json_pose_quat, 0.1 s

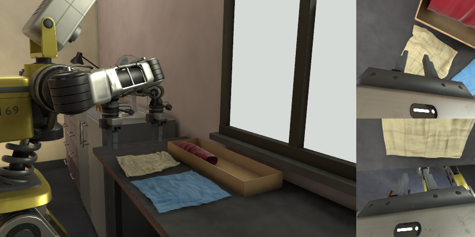R 309 164 88, 0 0 -100, 2 -100 0, 39. L 524 167 87, 0 0 -100, 2 -100 0, 39. Base. Camera -155 -922 414, 58 79 -18, 81 -59 1
{"right": {"position": [0.309, 0.164, 0.088], "rotation": [0.001, 1.000, 0.012, 0.001], "gripper": 0.039}, "left": {"position": [0.524, 0.167, 0.087], "rotation": [0.001, -1.000, -0.010, 0.000], "gripper": 0.039}, "base": [0.000, 0.000, 0.000]}

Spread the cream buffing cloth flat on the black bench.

{"left": {"position": [0.523, 0.168, 0.087], "rotation": [0.001, -1.000, -0.015, 0.001]}, "base": [0.000, 0.000, 0.094]}
